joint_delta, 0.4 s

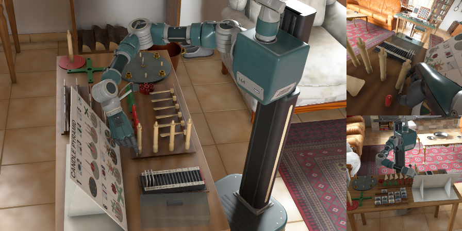R joints 77 53 -91 89 123 -61 -40, 497 -131 50, -35 12 -93, 36 93 -1, 29, tips 15 16 124, 15 76 125, 6 44 66, -10 40 59, -21 40 53. Torso joints 606. Base. Camera 1134 878 1155, -48 -61 -63, -81 59 5

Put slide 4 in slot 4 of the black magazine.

R508500505497502489504485t501507499i501492499m500501499r500501499l500500499 B500500500
